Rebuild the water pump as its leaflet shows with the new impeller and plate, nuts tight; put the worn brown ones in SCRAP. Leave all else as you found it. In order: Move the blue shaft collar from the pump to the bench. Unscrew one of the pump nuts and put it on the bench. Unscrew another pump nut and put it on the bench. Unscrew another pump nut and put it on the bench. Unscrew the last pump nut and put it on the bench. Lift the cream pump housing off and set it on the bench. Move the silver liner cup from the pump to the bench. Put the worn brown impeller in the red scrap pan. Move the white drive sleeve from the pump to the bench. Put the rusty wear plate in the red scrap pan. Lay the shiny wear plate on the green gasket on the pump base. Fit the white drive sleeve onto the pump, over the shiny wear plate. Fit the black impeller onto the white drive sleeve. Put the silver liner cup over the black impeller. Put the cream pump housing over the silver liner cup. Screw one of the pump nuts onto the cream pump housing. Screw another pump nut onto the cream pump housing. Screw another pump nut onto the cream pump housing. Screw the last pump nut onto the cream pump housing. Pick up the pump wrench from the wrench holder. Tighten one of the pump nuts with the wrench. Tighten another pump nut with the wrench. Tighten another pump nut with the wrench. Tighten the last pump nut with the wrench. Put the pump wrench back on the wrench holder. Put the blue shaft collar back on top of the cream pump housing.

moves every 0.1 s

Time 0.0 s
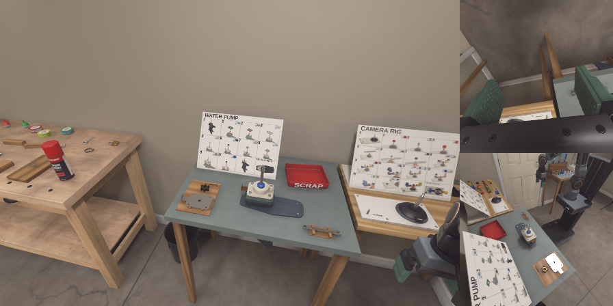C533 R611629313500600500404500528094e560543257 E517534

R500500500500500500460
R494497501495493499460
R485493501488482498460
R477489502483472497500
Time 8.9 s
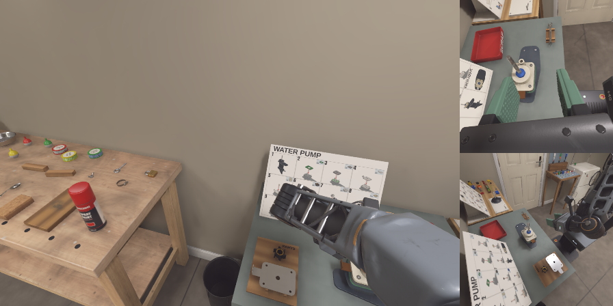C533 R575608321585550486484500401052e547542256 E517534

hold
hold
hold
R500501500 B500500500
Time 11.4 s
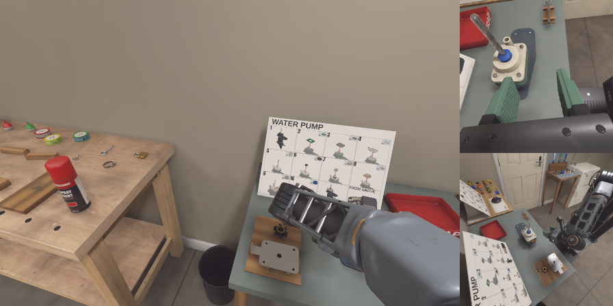C534 R573608322586550489487500401052e546542256 E516534

E436532
E408545
E397550
E408545
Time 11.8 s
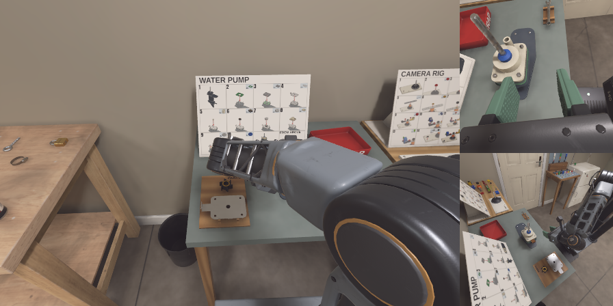C544 R535604344584550519522500403052e533538272 E495544

E438530
hold
hold
hold
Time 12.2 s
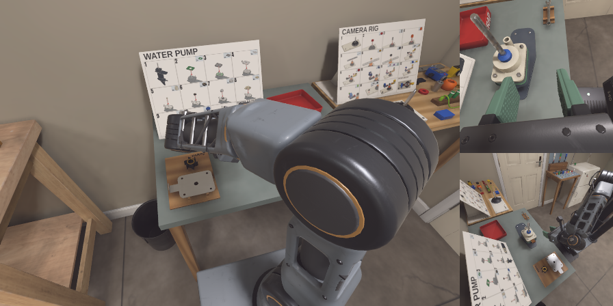C548 R517602349580550533538500407052e526536278 E486549

hold
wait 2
R506502511
R512503523
R518505535
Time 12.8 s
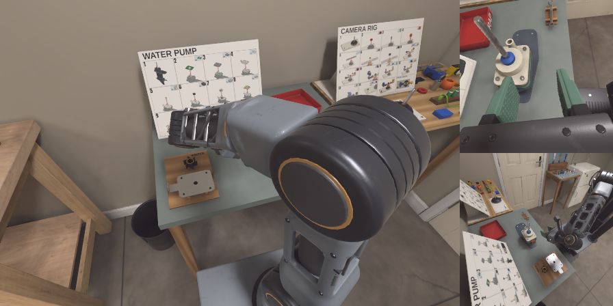C548 R519603353580550533538500407052e525537280 E486549

R520506539500499500500
R518505534
R513503525
R506501513
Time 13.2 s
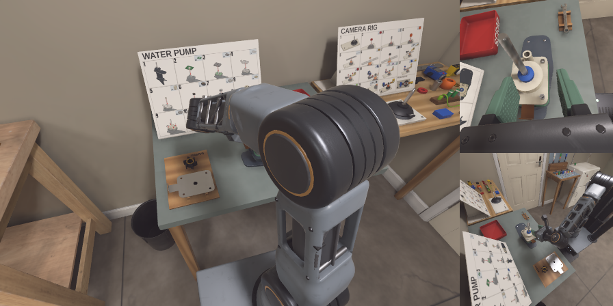C548 R526605367580550533538500408052e523538287 E486549

hold
R500500500
hold
R501501502
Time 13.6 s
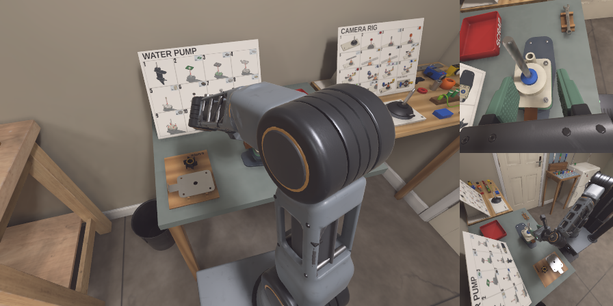C548 R526605368580550533538500408052e523538288 E486549

R505507510
R511514517
R514517518
R515516514500499500500
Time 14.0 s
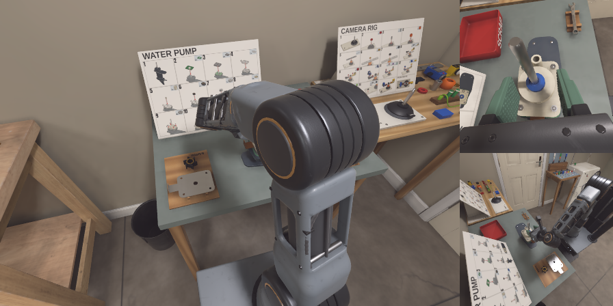C548 R530610373580550533538500408052e522540293 E486549

R515515510
R514514507
R509508504
R503503501500500500460
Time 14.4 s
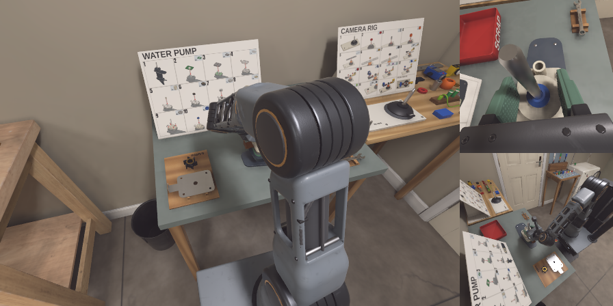C548 R536615377580550534539500408052e522541297 E486549

R500500500500500500460
R500500500500500500460
hold
R500500500500500500460
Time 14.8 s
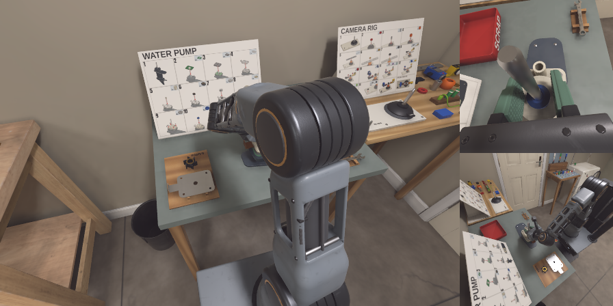C548 R536615377580550534539500408033e522541297 E486549

R500500500500500500467
hold
hold
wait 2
R500485500
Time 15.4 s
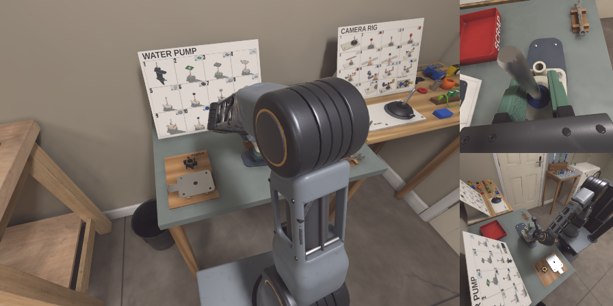C548 R536615377580550534539500408030e522541297 E486549

R500469500
R500457500
R500454500
R500453500
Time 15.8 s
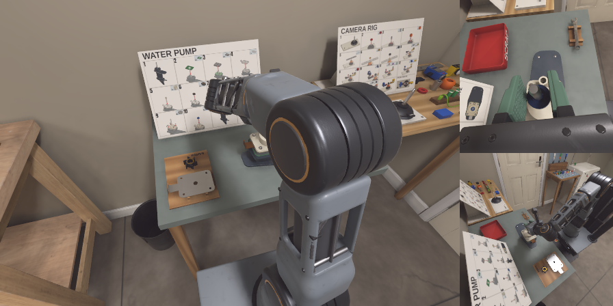C548 R536597377580550534539500408030e525539290 E486549

R500455500
R503466498
R508478494
R516493488
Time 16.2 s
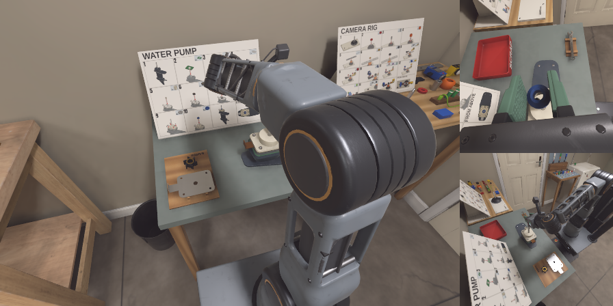C548 R538584375580550534539500408030e528537284 E486549

R523505482
R532516476
R539523472
R541531475
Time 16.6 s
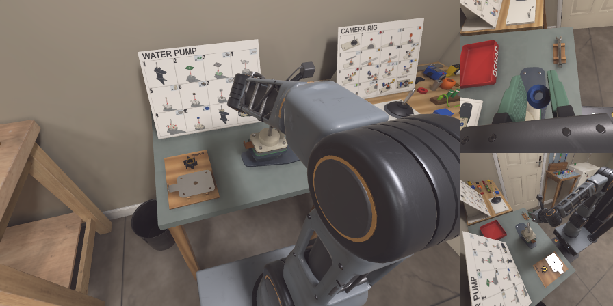C548 R552592365580550534539500408030e532536274 E486549

R539538481
R536544489
R534548494
R532550498
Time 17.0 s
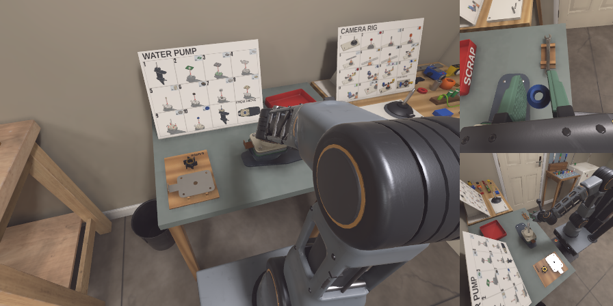C548 R567610361580550534539500408030e533536275 E486549

R530550499
R525549499
R519548499
R511542499
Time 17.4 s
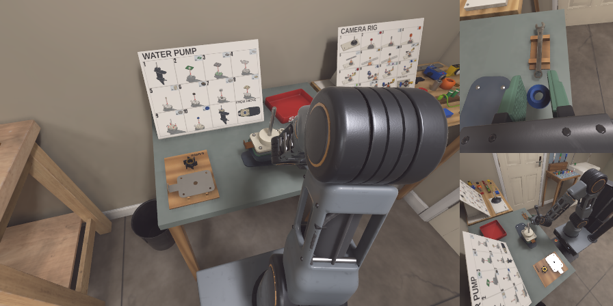C548 R577630360580550534539499408030e534538290 E486549

R505535500
R501524500
R500515500
R500509500
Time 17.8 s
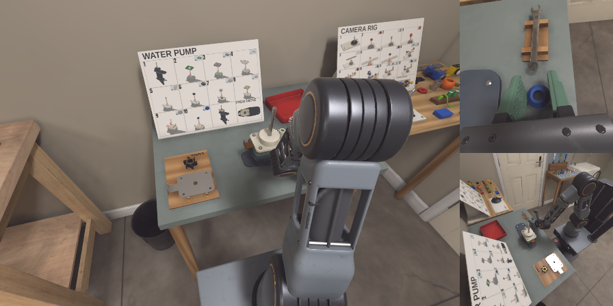C548 R577639360580550534539500408030e535542300 E486549

R500508500
hold
R500502500
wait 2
R500501500500500501522
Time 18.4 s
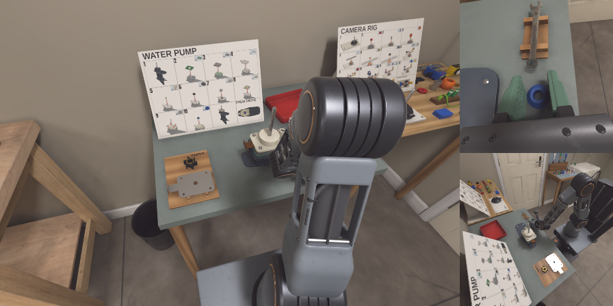C548 R577641360580550534539500408030e535543302 E486549

hold
hold
hold
hold
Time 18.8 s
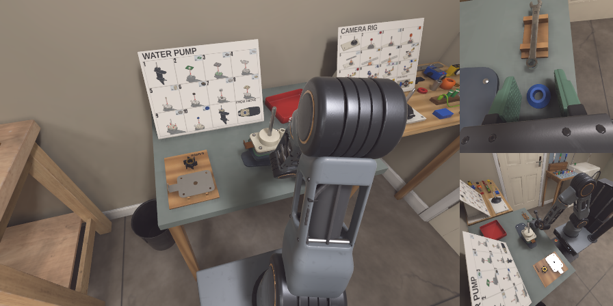C548 R577641360579550534539500408051e536543302 E486549

hold
hold
hold
R493490497500503501500
R487479494500506503468
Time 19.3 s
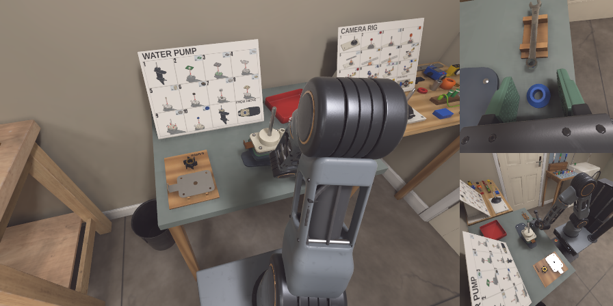C548 R576640360580551533538500407052e535542300 E486549

R482472491500515508500
R481472490500523514500
R480474490500530519500
R480477490501533521500
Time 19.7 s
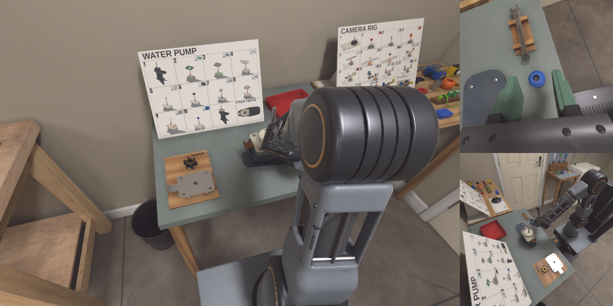C548 R569628356576565510508505400036e533538290 E486549

R480478491502534522500
R480478492504535522500
R480477492507535521500
R480477493509535519500
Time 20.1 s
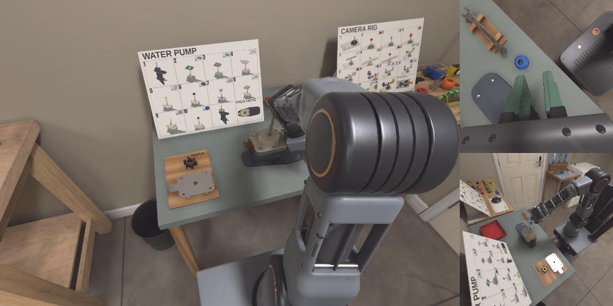C548 R560619352550585483459506409020e534537286 E486549

R480477494511535518500
R480477496513535517500
R480477498514535515500
R479477501514536512500
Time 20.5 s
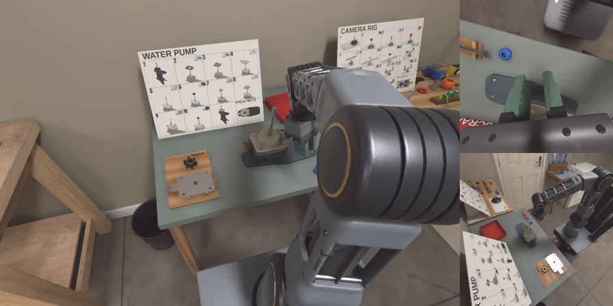C548 R551610350518597483419505441020e535536278 E486549

R477479504512538509500
R475482507510539507500
R474484511508539504500
R473486513507539502500
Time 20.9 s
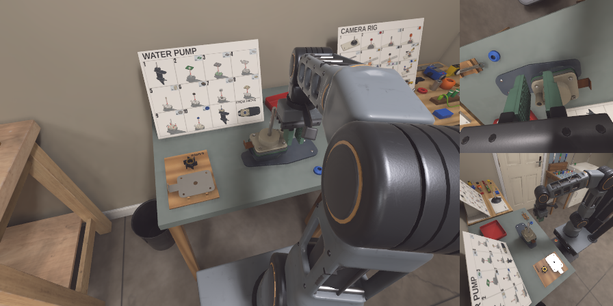C548 R541602353502600494400502494020e534536274 E486549

R472487515505540501500
R472488516503540500500
R472489516502540500500
R472489516502540500500
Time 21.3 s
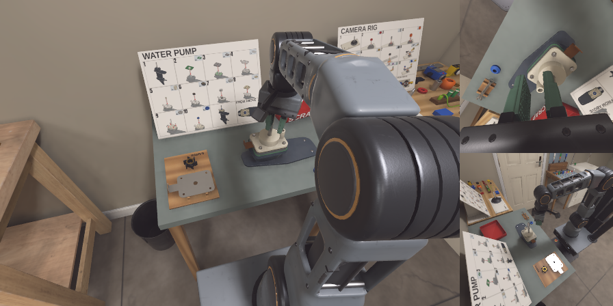C548 R530596359500600499413501549020e533536276 E486549

R472488515501540500500
R472489516500540500500
R474491516501541501500
R477495516501541501500
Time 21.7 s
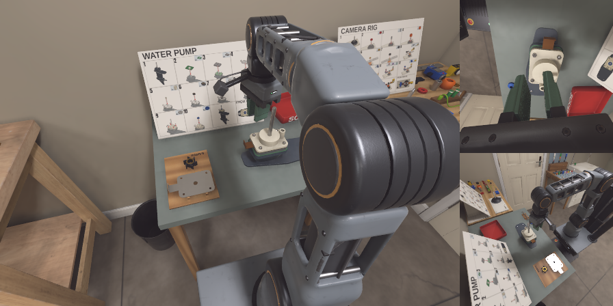C548 R518592366500600500455500589020e532537283 E486549

R483502516500540500500
R489510516500540500500
R497518516500540500500
R503524516500540501500
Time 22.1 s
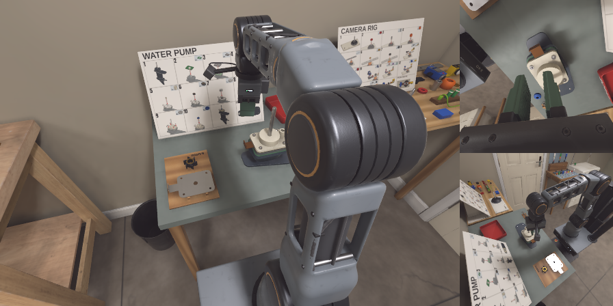C548 R513595372500600500511500599020e530538290 E486549

R506529517500541501500
R507530517501541500500
R507529517501540499500
R507528517500539500500
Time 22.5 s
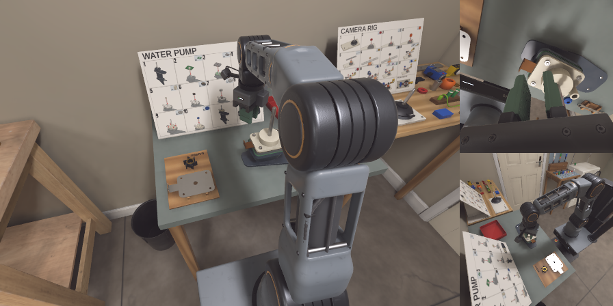C548 R516607380500600500565500576020e529541298 E486549

R506525515500535500500
R504520511500528500500
R502511506501516500500
R501504502501506500500
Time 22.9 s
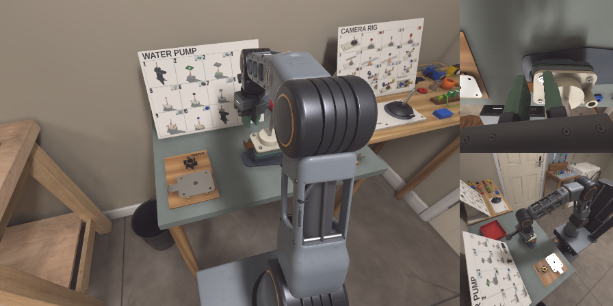C548 R517616384500600500589500545020e529544304 E486549

hold
hold
R502506500500505500500
R505512499500510500500
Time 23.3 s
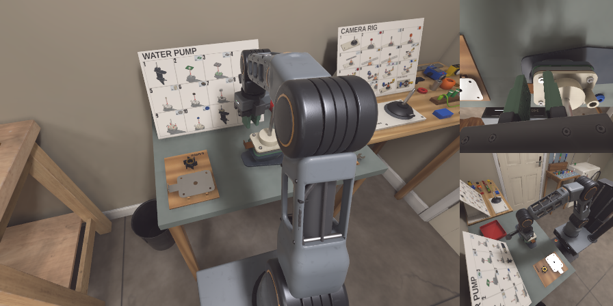C548 R518617384500600500591500541020e529544304 E486549

R506515499500512500500
R506514499500511500500
R503515499
R501514500500502500500
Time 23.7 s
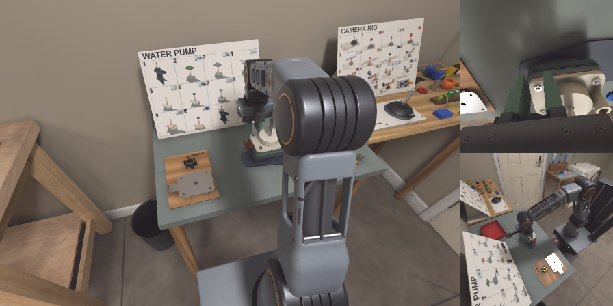C548 R520623384500600500596500528020e529544305 E486549

R500508500
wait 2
R500500500
hold
R500501500
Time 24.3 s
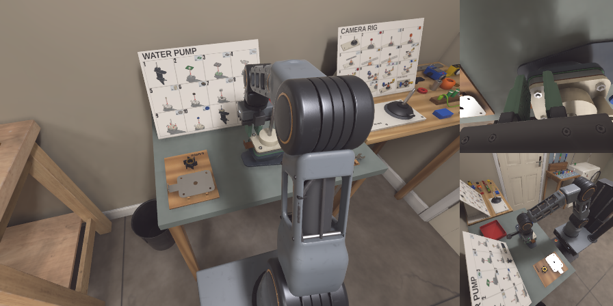C548 R520625384500600500596500528020e529545306 E486549

R500502500
hold
hold
R500500500
R500499499500500500480
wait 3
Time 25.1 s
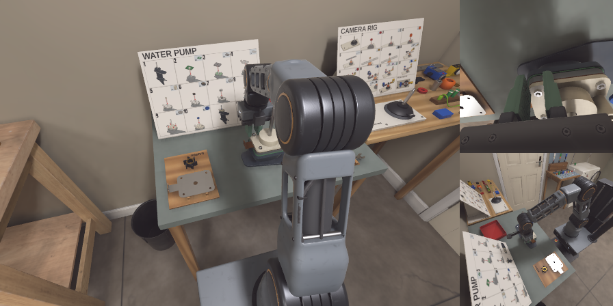C548 R520625384500600500596500528016e529544306 E486549

hold
hold
hold
hold
R497500499500475500500
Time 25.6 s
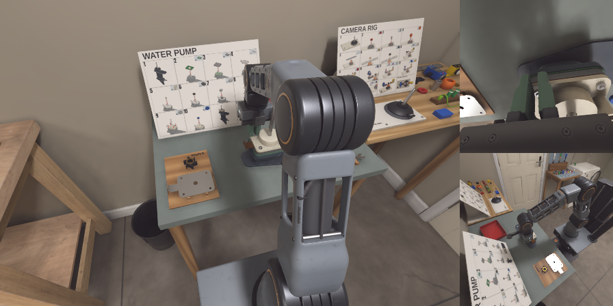C548 R520625384500600500596500528009e529544306 E486549

R495500497500451500500
R495500496500439500500
R496500494500439500500
R497500493500439500500
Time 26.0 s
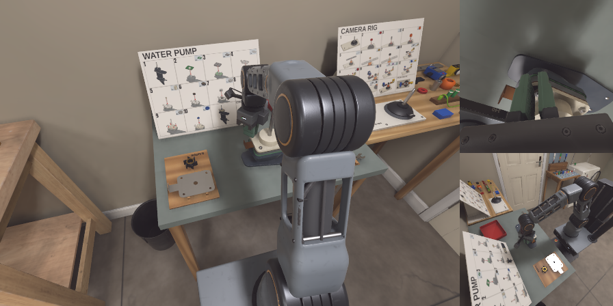C548 R518625382500600500548500588009e529544305 E486549

R498500493500439500500
R500500493500439500500
R502500493500440500500
R503500494499446500500
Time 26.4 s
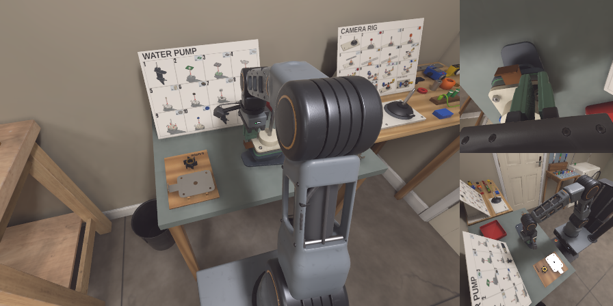C548 R518625379500600501463499593009e529543302 E486549

R503500496500455499510
R502500498500473499506
hold
hold
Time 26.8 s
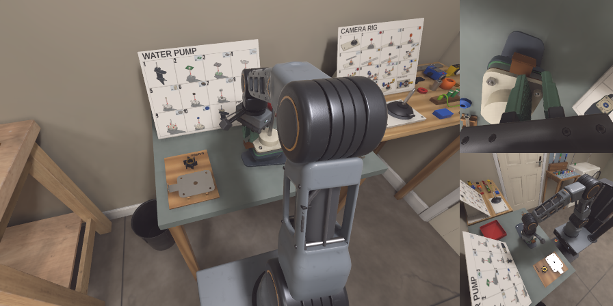C548 R518625378500600500428500569019e529542301 E486549

R501500500500504500500
R499500502500525500500
R497500505500547500500
R497500507500559500500
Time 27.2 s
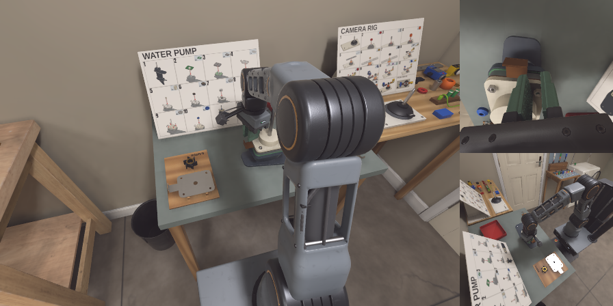C548 R518625379500600500455500589015e529543302 E486549

R498500507500561501500
R500500507500562501500
R502500507500562500500
R504500507500562500500
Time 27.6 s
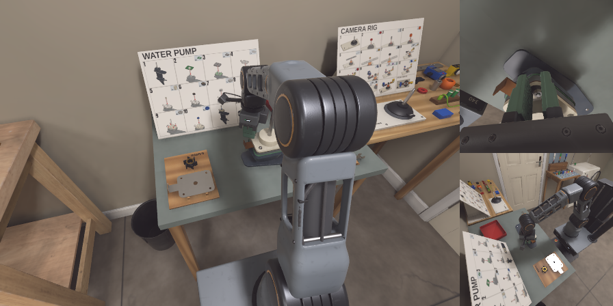C548 R518625382500600500541500591015e529544304 E486549

R505500506500560500500
R505500504500554500500
R505500503500545500485
R503500501500527500500
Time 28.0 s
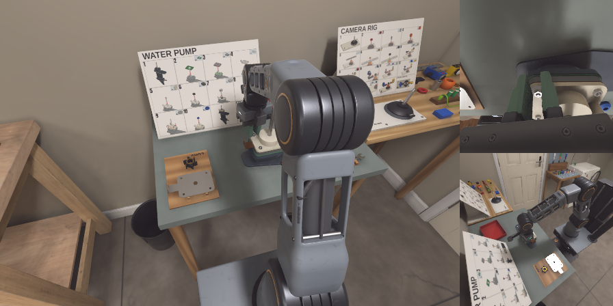C548 R520625384500600500593500536015e529545306 E486549

hold
hold
hold
hold
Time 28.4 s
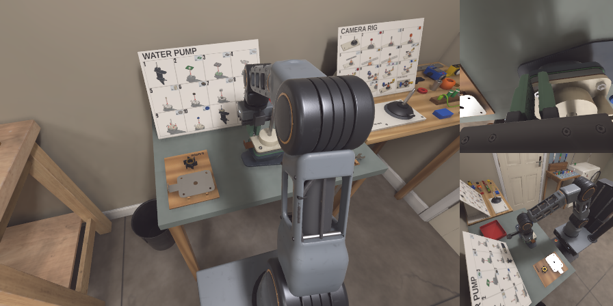C548 R520625384500600500596500528009e529545306 E486549

R500499500500496500500
R498499499500475500500
R495499497500453500500
R495499496500441500500
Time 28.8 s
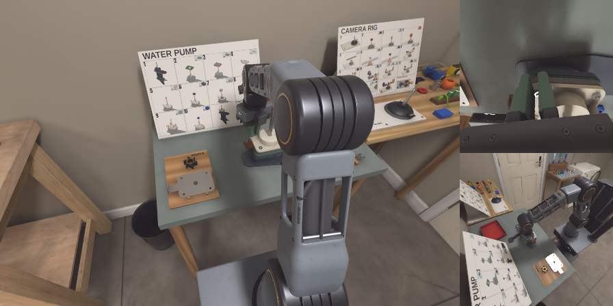C548 R519625383500600500581500559009e529544305 E486549

R496499494500439500500
R497499493500439500500
R499499493500439500500
R500499493500439500500
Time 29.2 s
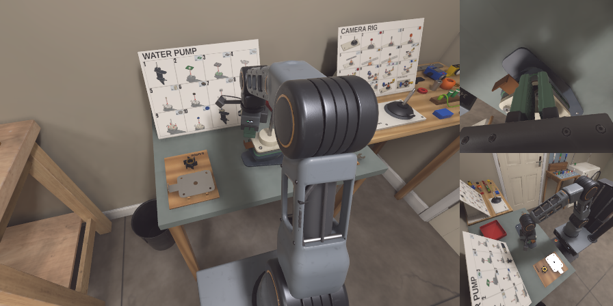C548 R517625380500600500506500600009e529543303 E486549

R502499493500440500500
R503499494500446500500
R503499496500455500500
R502499498500473499500
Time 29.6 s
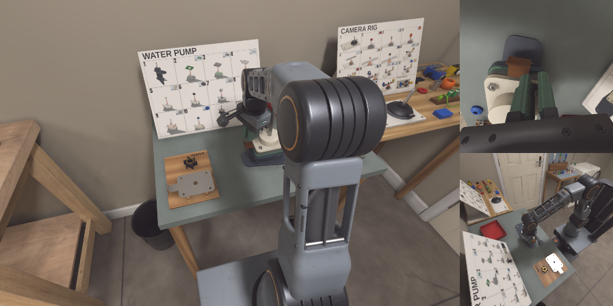C548 R518625378499600500434500575009e529542301 E486549

hold
hold
R500499500500500500500
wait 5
R500498500
hold
hold
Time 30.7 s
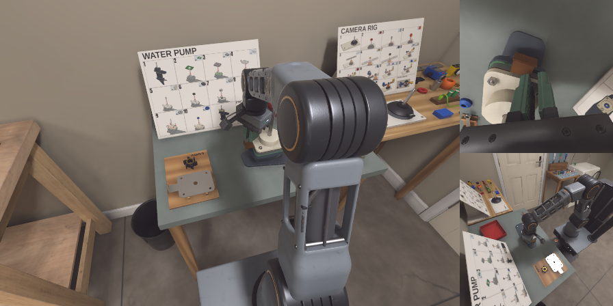C548 R518625378500600500428500569009e529542301 E486549

R500498500500500500510
R500498500500500500506
hold
hold
hold
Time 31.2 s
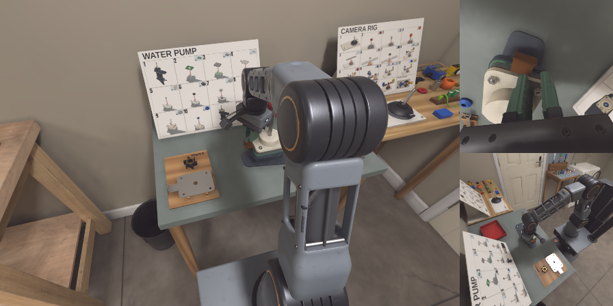C548 R518624378500600500428500569015e529542301 E486549

hold
R499501502500513500500
R498501504500537500500
R497500506500555500500
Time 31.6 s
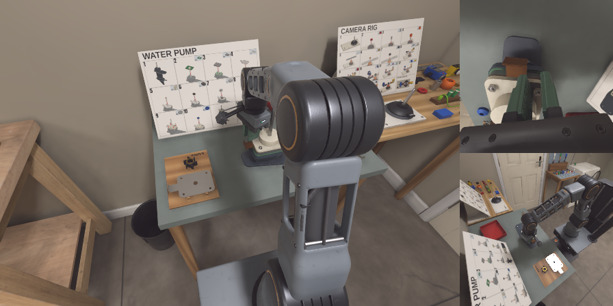C548 R518624379500600500455500590015e529542302 E486549

R498500507500560500500
R499500507500561500500
R501501507500561500500
R503500507500562500500
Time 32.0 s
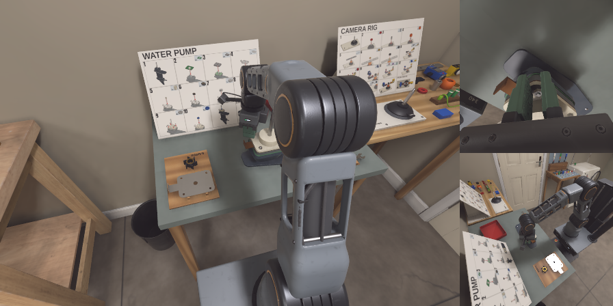C548 R518624382500600500541500591015e529544304 E486549

R504499506500562500500
R505500505500558500500
R505500504500550500500
R504500502500536500485
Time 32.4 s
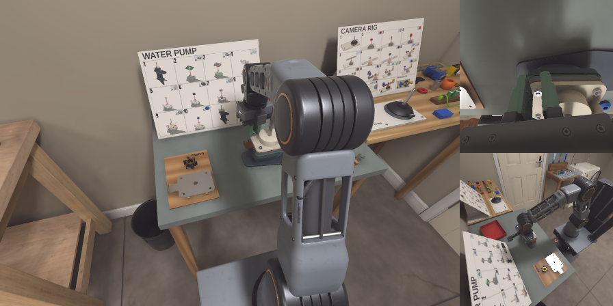C548 R520624384500600500593500536015e529545306 E486549

R502500500500517500500
hold
hold
R500500500500500500500
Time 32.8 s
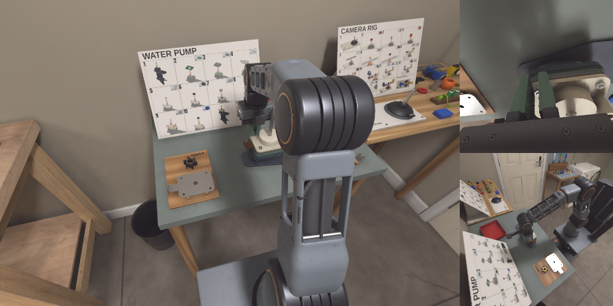C548 R520624384500600500596500528009e529545306 E486549

hold
R499500500500487500500
R496500498500463500500
R495500496501445500500
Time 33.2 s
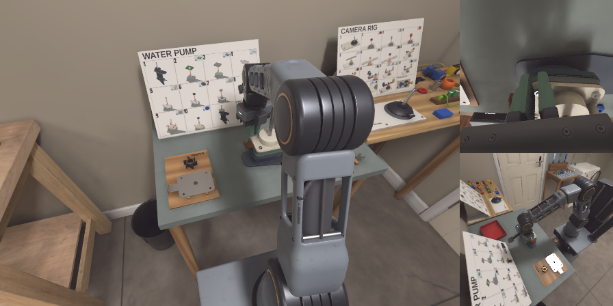C548 R519624383500600500581500558009e529544306 E486549

R495500495501439500500
R496500494500439500500
R498500493499439500500
R499500493500439500500
